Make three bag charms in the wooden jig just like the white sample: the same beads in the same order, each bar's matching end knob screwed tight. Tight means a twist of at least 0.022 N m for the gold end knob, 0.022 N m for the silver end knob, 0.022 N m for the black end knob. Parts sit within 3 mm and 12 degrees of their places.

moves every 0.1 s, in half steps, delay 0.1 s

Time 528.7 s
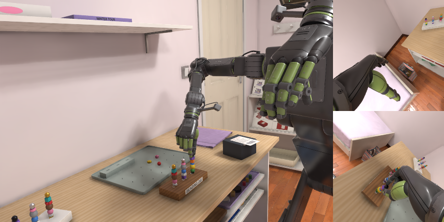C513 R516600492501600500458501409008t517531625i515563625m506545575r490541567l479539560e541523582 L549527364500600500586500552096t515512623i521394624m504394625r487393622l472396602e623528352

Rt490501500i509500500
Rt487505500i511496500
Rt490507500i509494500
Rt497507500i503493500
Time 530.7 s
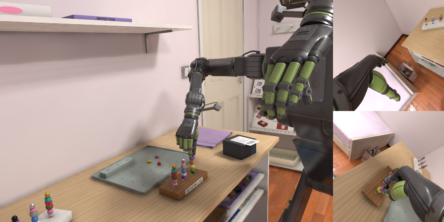C513 R516600492501600500458501409008t516531625i516563625m506545575r490541567l479539560e541523582 L549527364500600500586500552096t515512623i521394624m504394625r487393622l472396602e623528352

Rt488503500i511497500
Rt488506500i511495500
Rt494507499i506494499
Rt501508499i499493499
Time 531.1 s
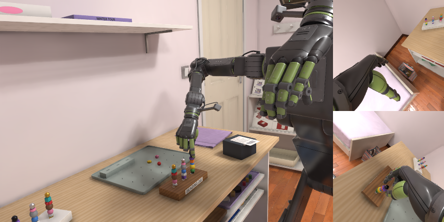C513 R516600492501600500458501409002t503535625i528559625m506545575r490541567l479539560e541523582 L549527364500600500586500552096t515512623i521394624m504394625r487393622l472396602e623528352

Rt507509499i496491498
Rt507508499i495491498
Rt507504500i497495499
Rt507504499
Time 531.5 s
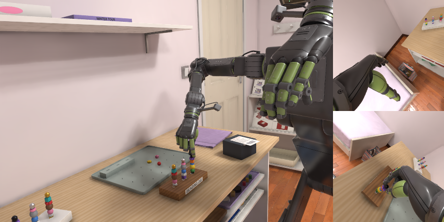C513 R516600492501600500458501409000t506539624i524555625m506545575r490541567l479539560e541523582 L549527364500600500586500552096t515512623i521394624m504394625r487393622l472396602e623528352

Rt508504499i497496498
Rt508505498i496496497
R501500502t508505498i495495497
Rt508506498i495495498
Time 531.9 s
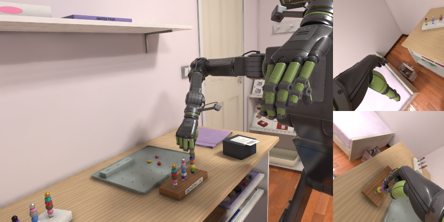C513 R516600492501600500458501409000t510536625i521558625m506545575r490541567l479539560e541523582 L549527364500600500586500552096t515512623i521394624m504394625r487393622l472396602e623528352

Rt507507497
Rt507508497
hold
Rt502498500i499503500
